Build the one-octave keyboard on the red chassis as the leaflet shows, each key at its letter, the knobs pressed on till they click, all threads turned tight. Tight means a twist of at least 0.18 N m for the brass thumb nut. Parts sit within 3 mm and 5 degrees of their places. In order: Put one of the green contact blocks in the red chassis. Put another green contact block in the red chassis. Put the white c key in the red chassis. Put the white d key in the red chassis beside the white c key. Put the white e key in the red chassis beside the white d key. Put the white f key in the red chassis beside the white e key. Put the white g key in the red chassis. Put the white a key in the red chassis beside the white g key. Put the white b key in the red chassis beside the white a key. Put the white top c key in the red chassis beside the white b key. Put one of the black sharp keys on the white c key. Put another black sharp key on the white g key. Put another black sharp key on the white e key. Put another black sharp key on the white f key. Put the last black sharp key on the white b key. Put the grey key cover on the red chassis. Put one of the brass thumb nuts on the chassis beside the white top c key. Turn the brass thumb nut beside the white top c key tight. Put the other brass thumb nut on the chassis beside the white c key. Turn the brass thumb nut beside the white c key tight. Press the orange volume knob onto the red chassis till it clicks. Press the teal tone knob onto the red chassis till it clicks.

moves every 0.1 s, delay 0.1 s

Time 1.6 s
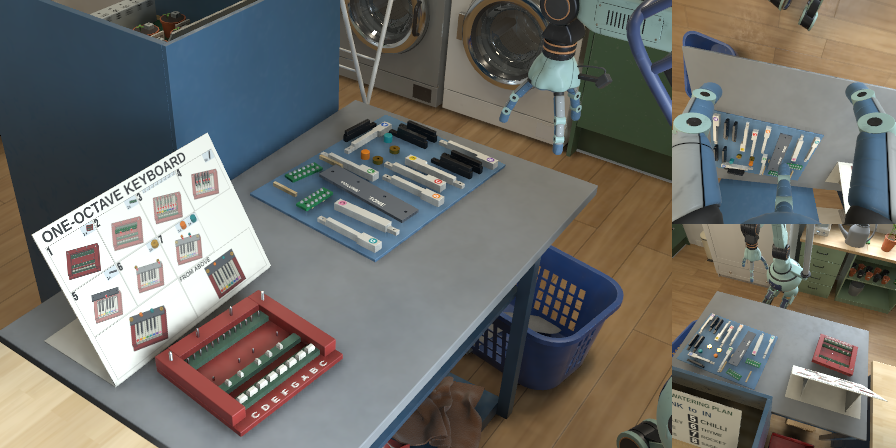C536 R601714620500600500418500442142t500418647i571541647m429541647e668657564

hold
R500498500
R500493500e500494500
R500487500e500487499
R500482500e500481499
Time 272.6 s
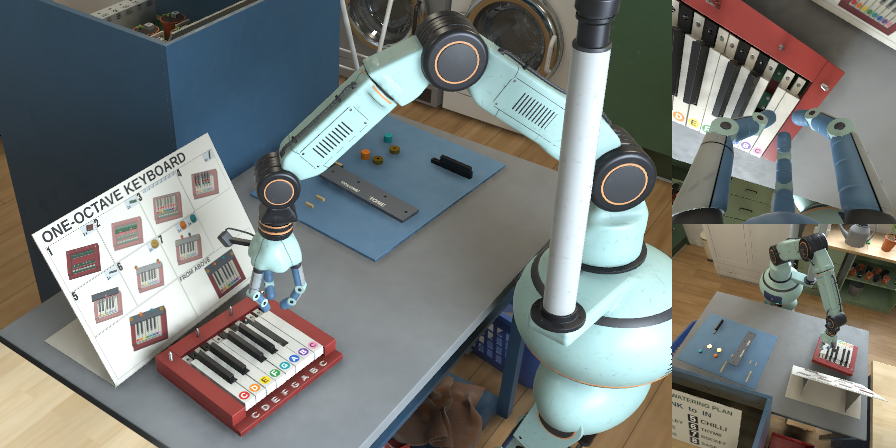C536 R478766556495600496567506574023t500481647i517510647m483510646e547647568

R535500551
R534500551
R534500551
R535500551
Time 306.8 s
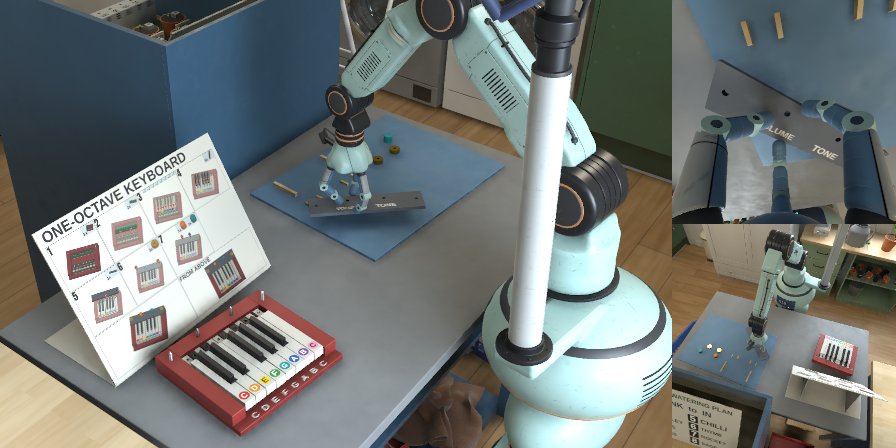C536 R508773640502600501599498514043t500479642i532512645m469511645e550643600

R483481457500493500500
R479484450499491500500
R476490447499490500500
R475496447499490500500
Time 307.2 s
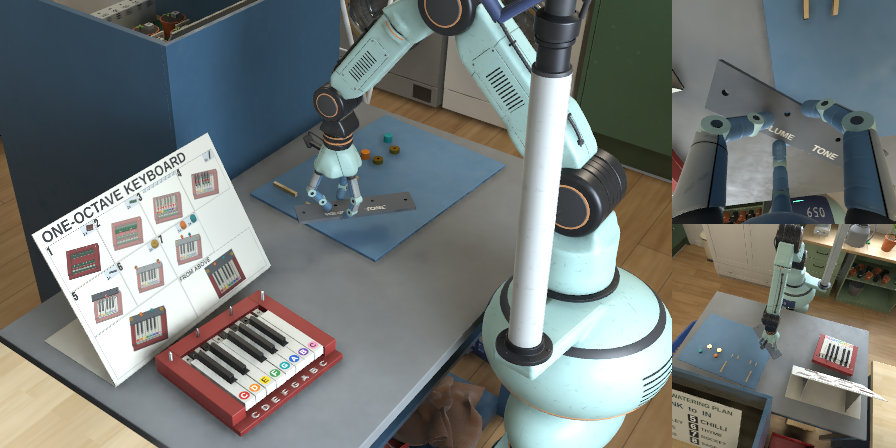C536 R500765621502600501596498526043t500479642i532512645m469511645e549637588

R474499448499491500500
R473500448499491500500
R472500449499491500500
R471500450499491500500
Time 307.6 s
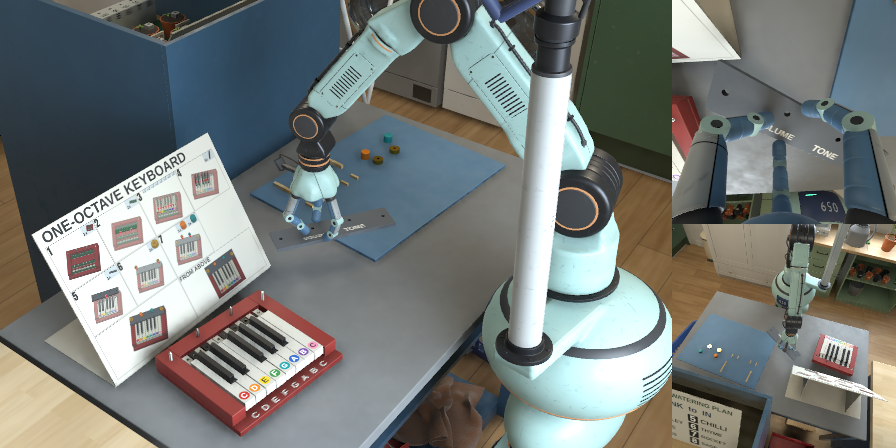C536 R488765598502600501592498540043t500479642i532512645m469511645e543638577

R470500451499491500500
R469500450499490500500
R468500451499490500500
R467499452499491501500
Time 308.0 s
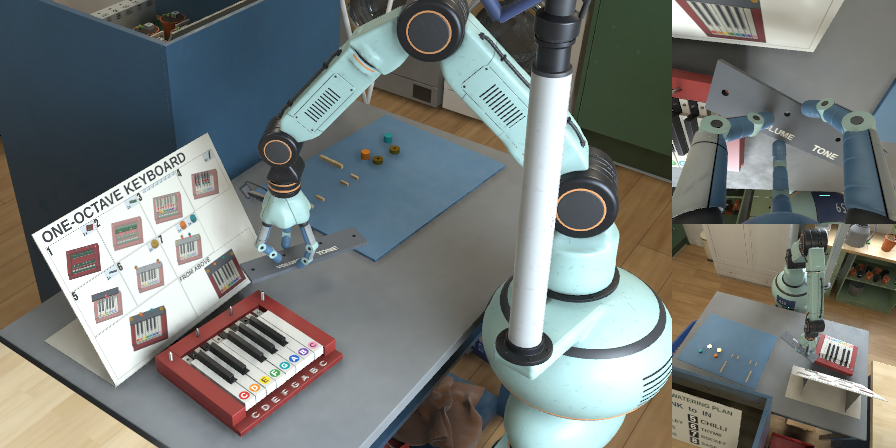C536 R475765577502600500585498553043t500479642i532512645m469511645e535642567

R466499453499491501500
R465499454499490501500
R464500455500491500500
R463500455500491500500
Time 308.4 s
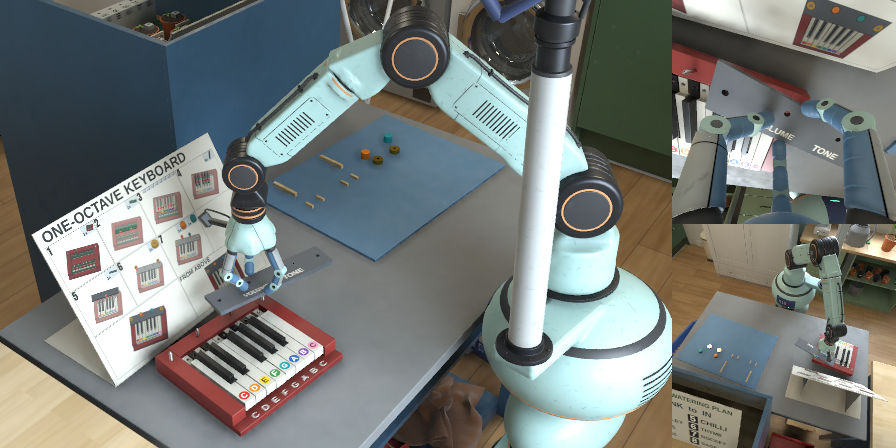C536 R460765557501600500577499564043t500479642i532512645m469511645e527650556

R465500459499491501500
R469500464499492501500
R478503475499495501500
R486507484500497501500
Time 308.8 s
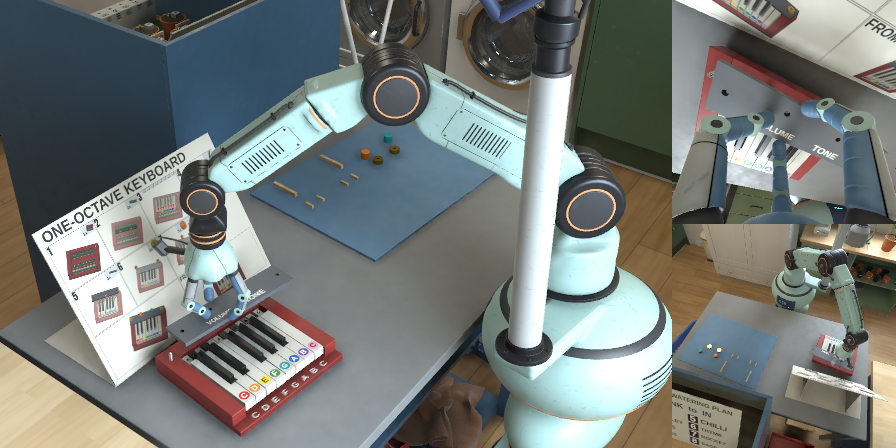C536 R446765540501600500568499573043t500479642i532512645m469511645e521660548

R493508494
R498508498500499500500
hold
hold
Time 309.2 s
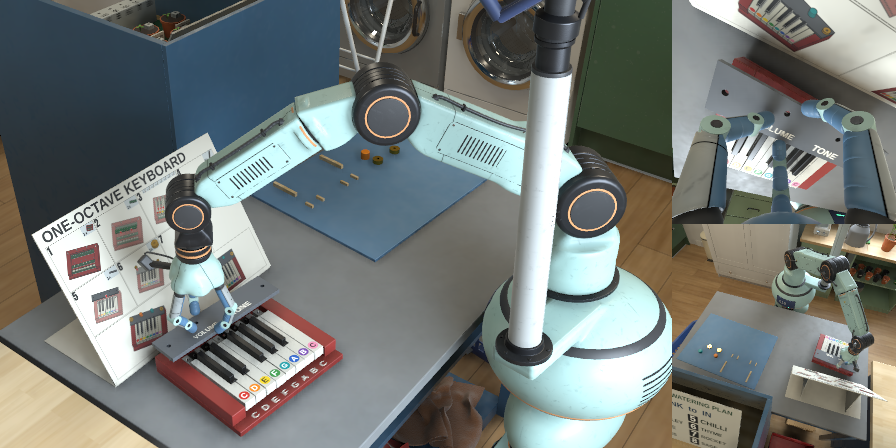C536 R443769537501600500567499575043t500479642i532512645m469511645e519664547

hold
R501502501500500501500
R501503502
R500502502
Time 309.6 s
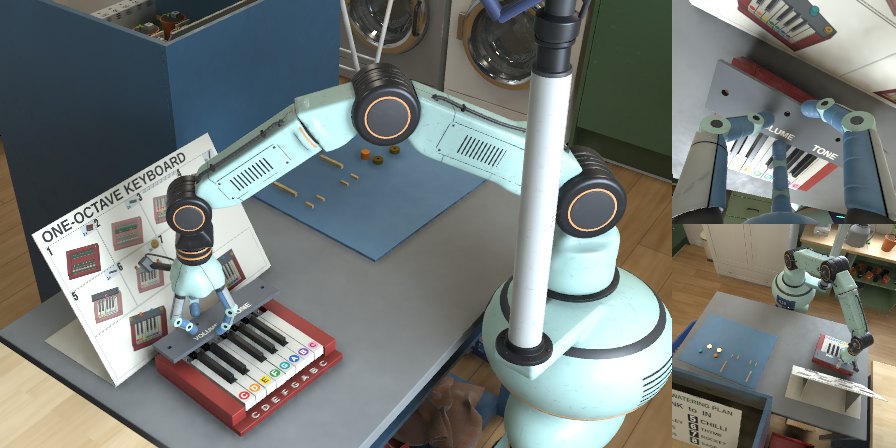C536 R444769537500600500567500575043t500479642i532512645m469511645e519663547

hold
hold
hold
R500501499
R500502499
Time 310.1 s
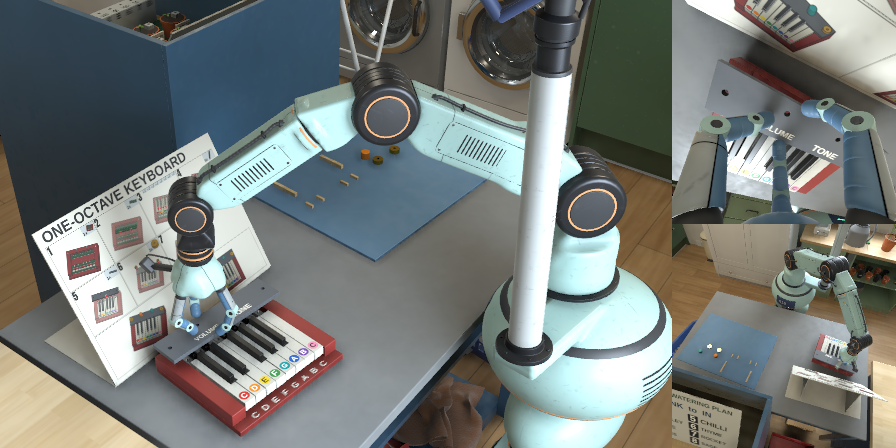C536 R444770537500600500567500575043t500479642i532512645m469511645e519663547

R500503499
R500503500
R500504500
R500506500
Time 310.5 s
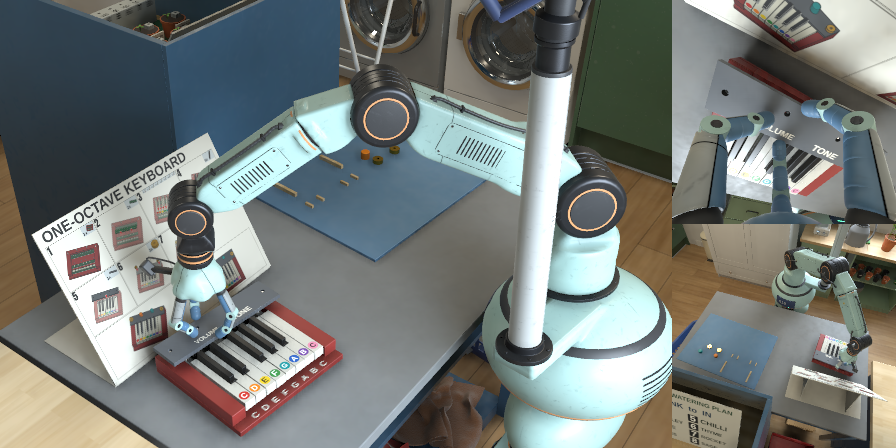C536 R444771537500600500567500575043t500479642i532512645m469511645e518664547

R500507500
R500506500
R500504500
R500503500
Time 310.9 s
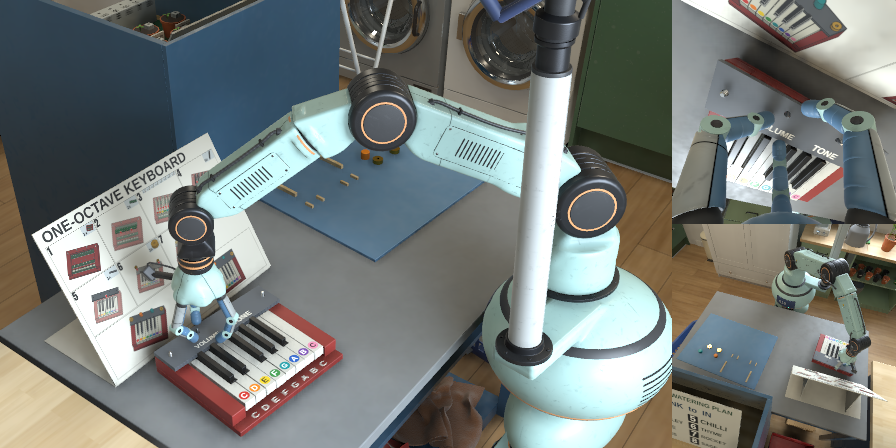C536 R444774537500600500567500575043t500479642i532512645m469511645e518666547

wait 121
Ri483494495m517494495
Rt500497501i486496496m513496496
Rt500487503i496502499m503502499
Rt500478504i505508501m493509501
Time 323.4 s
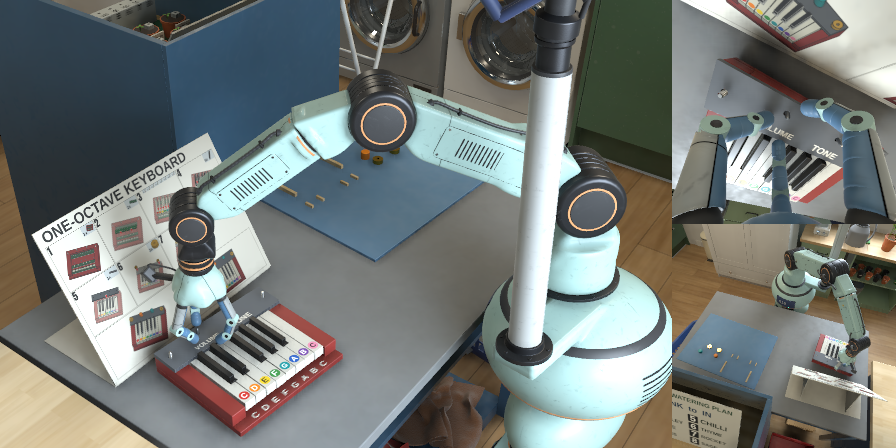C536 R444774537500600500567500575044t500477643i532511645m469510645e518666547

Rt500478504i508509501m491510501
Rt500481502i508511501m492512501
Rt500485501i504506500m496507500
Rt500489501i501503500m499503500
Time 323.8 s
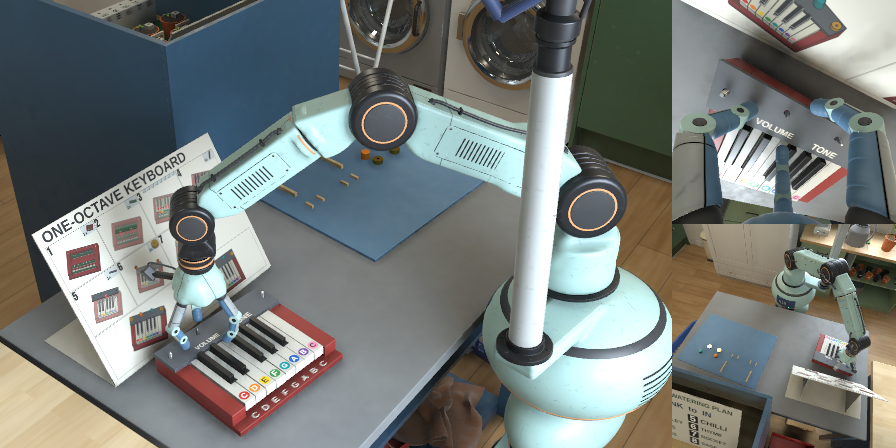C536 R444774537500600500567500575074t500455646i539522646m461522646e518666547

Rt500492501
R500500500t500496501
R500497500
R500489501t500500501
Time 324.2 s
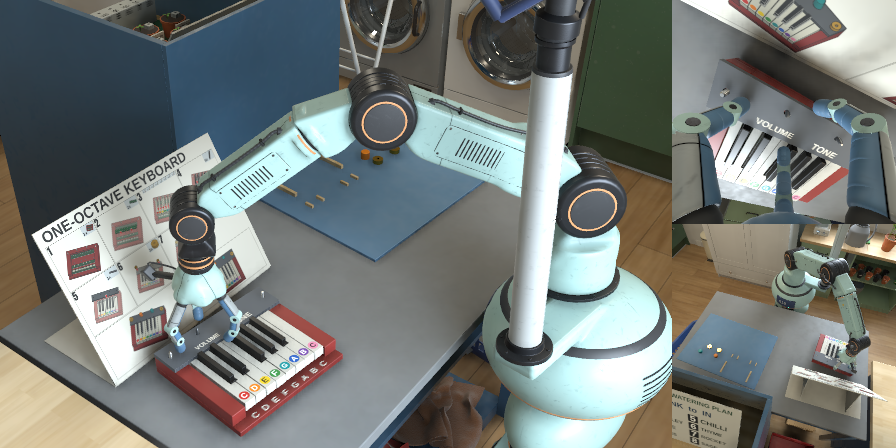C536 R443773537500600500567500575079t500448647i539523646m461522646e518665547

R501481503501499500500t500500499i498499500m502499500
R507479512500496500500t500511499i490494500m510494500
R513482523500492500500m510494500
R519488536500487500500t500512500i490494500m510494500
